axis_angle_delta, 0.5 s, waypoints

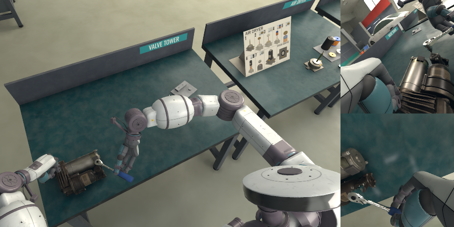R 638 310 125, -47 82 -33, 2 -37 -93, 13, tips 21 41 152, 33 71 154, 9 76 154. L 812 538 97, 12 -16 -98, -55 81 -20, 0, tips 30 -55 100, 25 -63 154, 8 -54 93. Base. Camera 209 401 1134, 45 -37 -81, -58 -81 5

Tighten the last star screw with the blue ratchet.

right position: 5.6 -4.3 -0.5; rotation: -0.01 0.03 1.00 37.4; gripper: 0.0; thumb: 1.2 4.6 -2.3; index: -0.2 -1.3 -0.5; middle: -0.3 -2.9 -1.7
left position: 0.1 0.2 -2.2; rotation: 0.68 0.71 0.19 1.3; thumb: 0.0 0.0 0.0; index: 0.0 -0.4 0.0; middle: 0.0 0.0 0.0
base: 0.0 0.0 0.0
